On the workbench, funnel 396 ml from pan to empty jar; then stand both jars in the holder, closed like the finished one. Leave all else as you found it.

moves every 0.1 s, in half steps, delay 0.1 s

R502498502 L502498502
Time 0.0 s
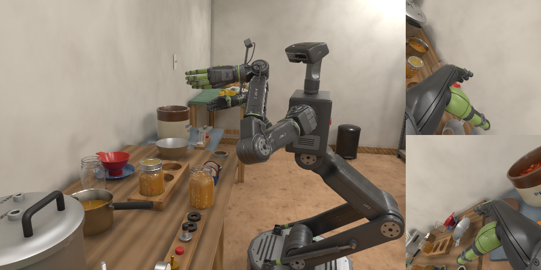C516 R522581655467516407406501534096t515488623i521606624m504606625r487607622l472604602e607636693 L499531548429508570569491572096t515512623i521394624m504394625r487393622l472396602e543586490

R502496502 L502494502
R502486502e500488500 L502486502e500488500
R500474502e500476498 L502474502e502478500
R500464500e502464498 L502464502e502466500
R502458500e500458500 L502456502e500458500
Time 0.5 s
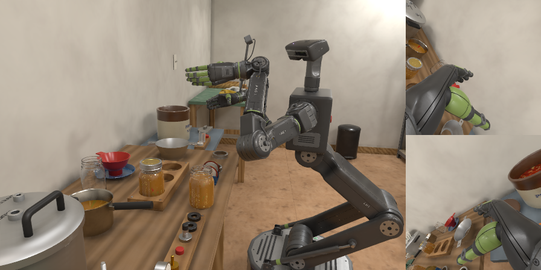C516 R522577655467516407406501534096t515488623i521606624m504606625r487607622l472604602e606633693 L499527548429508570569491572096t515512623i521394624m504394625r487393622l472396602e543583490

R502448502e496454504 L502446502e496450502
R502444502e492452504 L502444502e494448502
R502452502e496456502 L502452502e498454502
R502460502e502462500 L502460502e500462500
R502462502e502462500 L502460502e500462500
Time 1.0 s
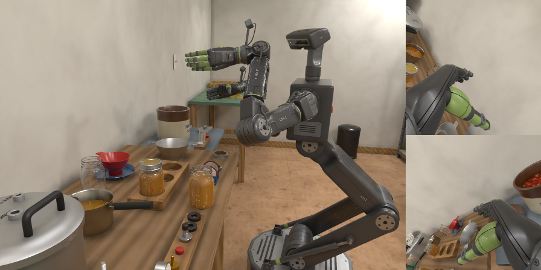C516 R522564655467516407406501534096t515488623i521606624m504606625r487607622l472604602e605621694 L499514548429508570569491572096t515512623i521394624m504394625r487393622l472396602e542570490

R502462502e502462500 L502460502e502462500
R502458500e500460500 L502458500e500462500
R502456500e500460500 L504456500e500460500
R502460502e502460498 L502458502e502460500
R502458502e502460498 L502456502e502458500
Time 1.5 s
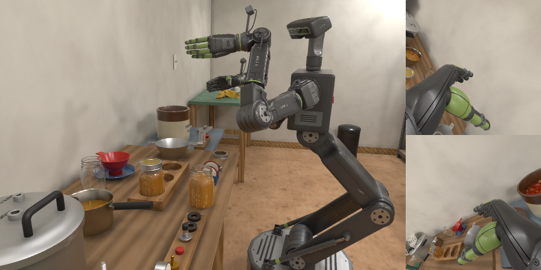C516 R522553655467516407406501534096t515488623i521606624m504606625r487607622l472604602e606610694 L499503548429508570569491572096t515512623i521394624m504394625r487393622l472396602e542560490

R502456502e502458500 L504456502e502458500
R504452500e500456500 L504454502e500456500
R504454500e500456500 L502452502e500456500
R502456502e500458500 L502454502e500458500
R502458502e500460500 L504458502e500460500
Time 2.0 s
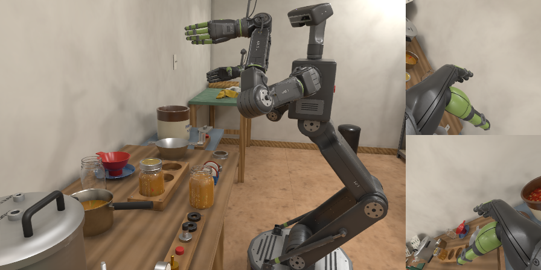C516 R522541655467516407406501534096t515488623i521606624m504606625r487607622l472604602e606598694 L499491548429508570569491572096t515512623i521394624m504394625r487393622l472396602e542548490

R502462502e504464498 L504464502e502466498
R504472500e508470496 L504472500e506474496
R504486500e508482496 L504482500e506484496
hold
hold
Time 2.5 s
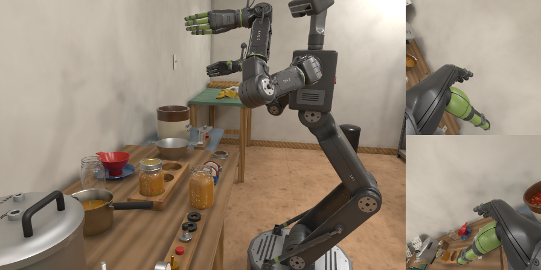C516 R522535655467516407406501534096t515488623i521606624m504606625r487607622l472604602e607589693 L499484548429508570569491572096t515512623i521394624m504394625r487393622l472396602e543539490

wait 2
R502496502
L504498502
Li501500500r500508501l500501501
Li502500500m501500500r500538496l502520507
Lm502500500r502562471l505552498
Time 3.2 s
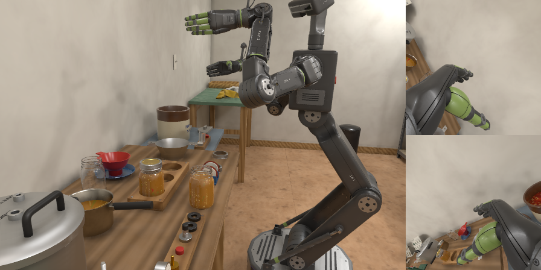C516 R522535655467516407406501534096t515488623i521606624m504606625r487607622l472604602e607589693 L499484548429508570569491572096t515512623i521394624m504394625r487395622l472396602e543540489

Lr503552451l507561471
Li501500500r503524452l505539452
Lr501504474l502512465
Ll500499484
Ll500499496
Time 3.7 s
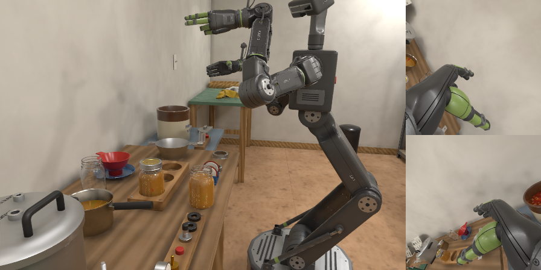C516 R522535655467516407406501534096t515488623i521606624m504606625r487607622l472604602e607589693 L499484548429508570569491572096t515512623i524395624m506394625r490460568l479462565e543540490

L500498502r500500499l500499497
L488500503496502500500
L466506506490502501500
L440516507484504501500e493522512
L412532508476504499500e489536517
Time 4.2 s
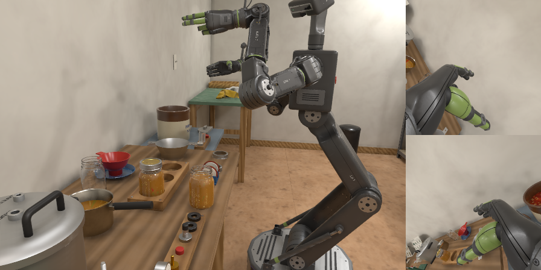C516 R522535655467516407406501534096t515488623i521606624m504606625r487607622l472604602e607589693 L495485549429510570570494571096t515512623i524395624m506394625r490460566l478461560e543541490

L388556508468504500500e493542518
L374582504458502500500e497550518
L366614499448500501500e501558522
L365648493438500499500e505564524
L373684486428502498500e513568523
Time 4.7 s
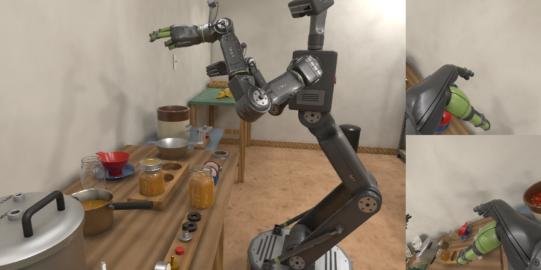C516 R522535655467516407406501534096t515488623i521606624m504606625r487607622l472604602e607589693 L464505550432534565572517567096t515512623i524395624m506394625r490460566l478461560e541552495

L393710483422504496500e519570521
L421722480420508494500e525566521
L451724480419512492500e529562519
L477710479423516492500e531556516
L497688482431518491500e529548515
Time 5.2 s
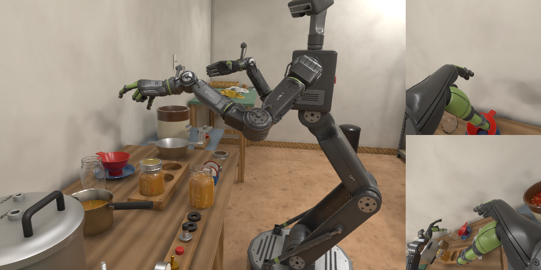C516 R522535655466516407406501534096t515488623i521606624m504606625r487607622l472604602e607589693 L437562544438572530577553535096t515512623i524395624m506394625r490460566l478461560e547569500

L509652486446516493500e525536511
L513608489462514494500e518526507
L512564495478508497500e510516505
L506522498490504499500e504506504
Le500500502
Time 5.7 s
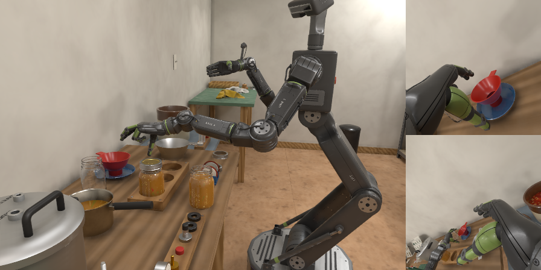C516 R522535655467516407406501534096t515488623i521606624m504606625r487607622l472604602e607589694 L438600540444583502583556499096t515512623i524395624m506394625r490460566l478461560e553578502

hold
hold
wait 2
L504494502
L504492502
L504494502
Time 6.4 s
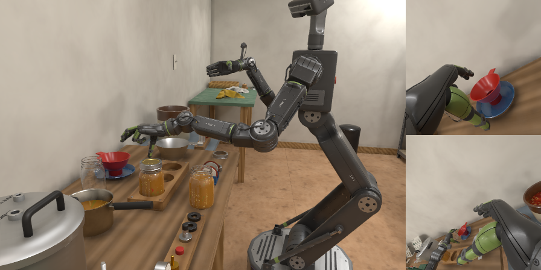C516 R522535655467516407406501534096t515488623i521606624m504606625r487607622l472604602e607589693 L438600540444583501583556498096t515512623i524395624m506394625r490460566l478461560e553578503

hold
hold
Lt500494501i500509501m500507500
Lt500488501i500515501m500512500
Lt500487501i500513500m500512500
Lt500488500i500511500m500512500
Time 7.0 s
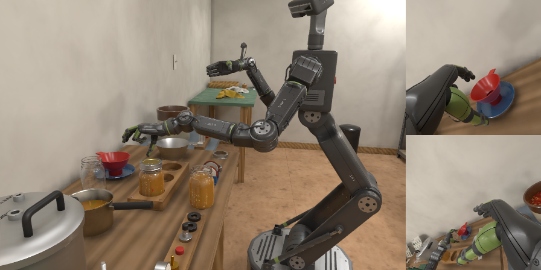C516 R522535655467516407406501534096t515488623i521606624m504606625r487607622l472604602e607589693 L438600540444583501583556498083t515503624i524407626m506403625r490460566l478461560e553578502

Lt500488500i500512500m500512500
Lt500487500i500512500m500512500
Lt500488500i500512500m500512500
Lt500489500i500511500m500512500
Lt500490500i500505500m500510500
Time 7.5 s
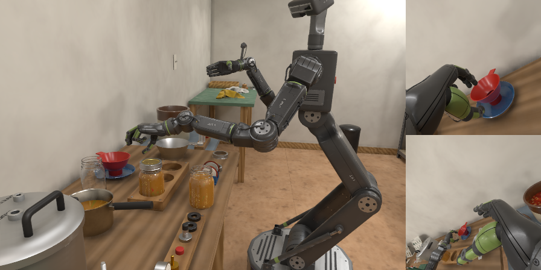C516 R522535655467516407406501534096t515488623i521606624m504606625r487607622l472604602e607589693 L438600540445583501583556498045t515484624i524425625m506422625r490460566l478461560e553578502

Lt500498500i500503500m500505500
Lt500497500m500503500
Lt500498499i500503499m500502499
Lt501488497i499507498m500506498r500499498l501500498
Lt500496499i500502499m500502499r500499500l501500500
Lt501491498i500504499m500504499r500500498l500500498
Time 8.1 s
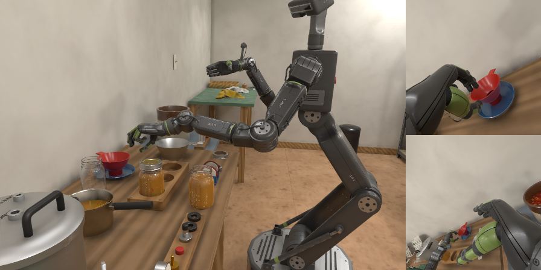C516 R522535655467516407406501534096t515488623i521606624m504606625r487607622l472604602e607589693 L438600540444583501583556498023t516472623i523434624m506433624r490460565l479461559e553578502

Lt499505502i501496502m501497502r500500501l500500501
hold
Li500496501m500497501
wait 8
L502498500
L498504500
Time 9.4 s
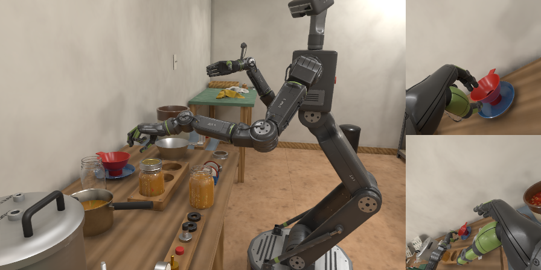C516 R522535655467516407406501534096t515488623i521606624m504606625r487607622l472604602e607589693 L438600540444583501583556498030t515476625i524430625m506431625r490460566l479461560e553578502

L492512502
L490514503
L490514503500498502500
L492512500
L492512502
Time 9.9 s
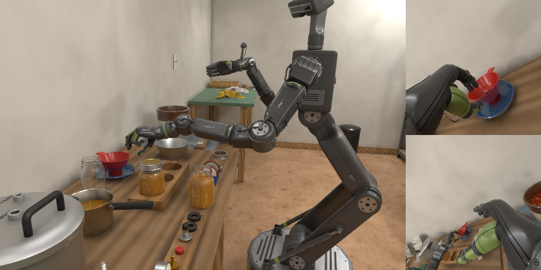C516 R522535655467516407406501534096t515488623i521606624m504606625r487607622l472604602e607589693 L436604540444583501583556498030t515476625i524430625m506431625r490460566l479461560e552580505

L490512501
L490514501
L490514503
L490514501
L490516501
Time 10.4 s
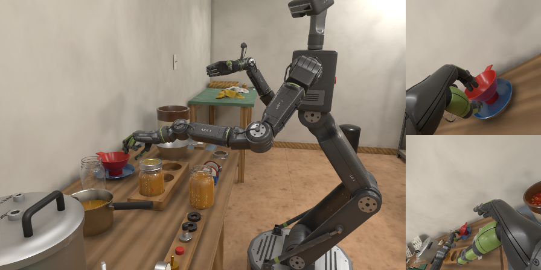C516 R522535655467516407406501534096t515488623i521606624m504606625r487607622l472604602e607589693 L433608540444583501583556499030t515476625i524430625m506431625r490460566l479461560e550581509

L490518501
L488516501
L490514501
L496508502
hold
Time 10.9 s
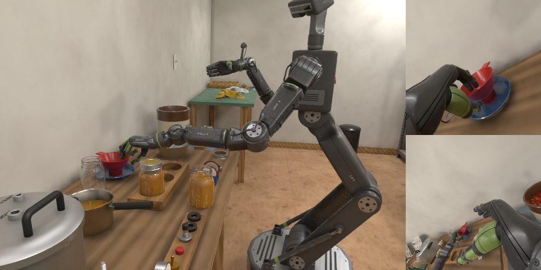C516 R522535655467516407406501534096t515488623i521606624m504606625r487607622l472604602e607589693 L429613540444583501583556499030t515476625i524430625m506431625r490460566l479461560e548582513

hold
L502496500
Lt500493500i500505500m500505500
hold
Lt500493500i500505500m500505500
Lt500495500i500505500m500505500
